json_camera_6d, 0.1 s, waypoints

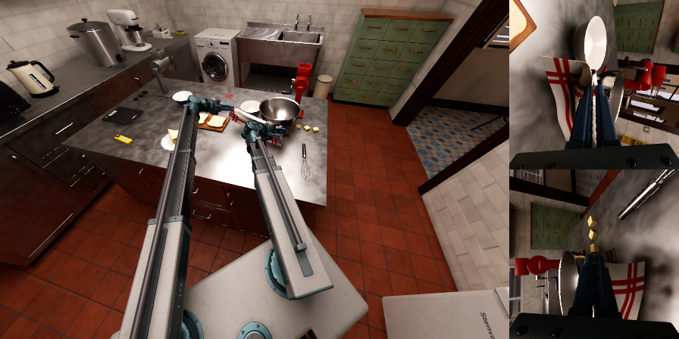R 149 -201 879, 70 -17 69, -27 84 47, 2. L -137 -364 1009, 70 -17 69, 26 -84 -47, 4. Camera 703, 0 -62 -78
{"right": {"position": [0.149, -0.201, 0.879], "rotation": [0.662, 0.515, -0.544, -0.267, 0.840, 0.472], "gripper": 0.002}, "left": {"position": [-0.137, -0.364, 1.009], "rotation": [-0.660, -0.514, 0.548, 0.262, -0.841, -0.473], "gripper": 0.004}}

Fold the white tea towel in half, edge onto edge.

{"right": {"position": [0.117, -0.142, 0.882], "rotation": [0.672, 0.476, -0.568, -0.372, 0.880, 0.297], "gripper": 0.000}, "left": {"position": [-0.170, -0.305, 1.011], "rotation": [-0.680, -0.475, 0.559, 0.364, -0.880, -0.304], "gripper": 0.006}}
